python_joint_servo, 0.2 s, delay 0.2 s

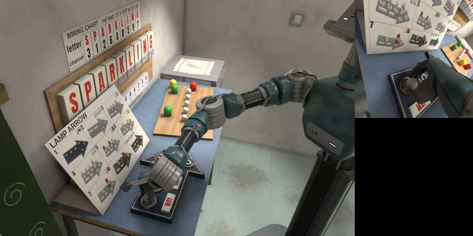R joints 78 13 -81 54 47 -111 126, 662 -142 61, 1 0 -100, -1 -100 0, 28, tips 15 26 124, 24 68 125, 7 69 125, -10 42 57, -22 42 51. Torso joints 700. Base. Camera 840 417 758, -37 -75 -55, -90 43 3
arm.servo_j([1.358, 0.229, -1.413, 0.950, 0.821, -1.943, 2.204])
arm.gripper.move(0.028)
arm.move_thumb(0.015, 0.026, 0.124)
arm.move_index(0.024, 0.068, 0.125)
arm.move_middle(0.007, 0.069, 0.125)
arm.move_ring(-0.010, 0.042, 0.057)
arm.move_little(-0.022, 0.042, 0.051)
torso.move(0.700)
base.move(0.000, 0.000, 0.000)

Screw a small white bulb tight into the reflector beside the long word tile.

arm.servo_j([1.365, 0.514, -1.507, 1.427, 0.746, -1.567, 1.687])
arm.gripper.move(0.034)
arm.move_thumb(0.015, 0.022, 0.124)
arm.move_index(0.024, 0.071, 0.125)
arm.move_middle(0.007, 0.072, 0.125)
arm.move_ring(-0.010, 0.041, 0.063)
arm.move_little(-0.021, 0.039, 0.057)
